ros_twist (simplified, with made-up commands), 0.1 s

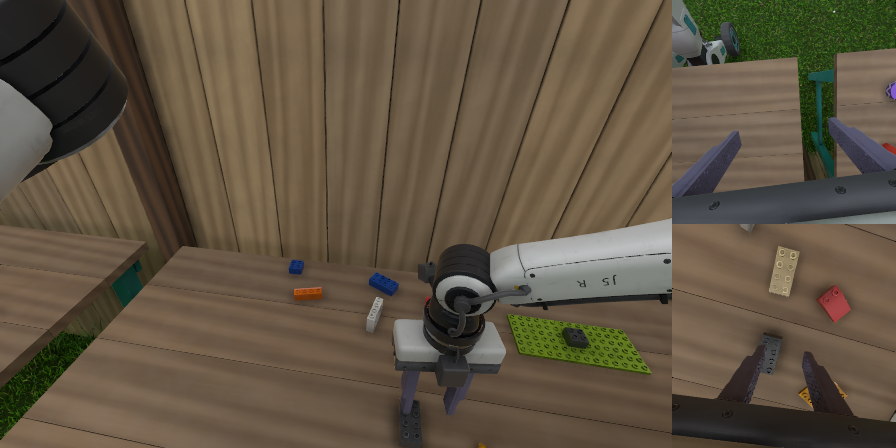R 424 -105 51, 0 -1 -100, 7 -100 1, 54. L 329 501 256, 0 0 -100, 0 100 0, 128. Base. Camera 158 10 551, 83 9 -56, 11 -99 0

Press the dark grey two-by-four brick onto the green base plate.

right_twist: {linear: {x: -0.035, y: 0.064, z: -0.003}, angular: {x: 0.02, y: 0.01, z: -0.25}}
right_gripper: {position: 0.054}
left_twist: {linear: {x: 0.000, y: 0.000, z: 0.000}, angular: {x: 0.00, y: 0.00, z: 0.00}}
left_gripper: {position: 0.128}
cmd_vel: {linear: {x: 0.000, y: 0.000}, angular: {z: 0.00}}
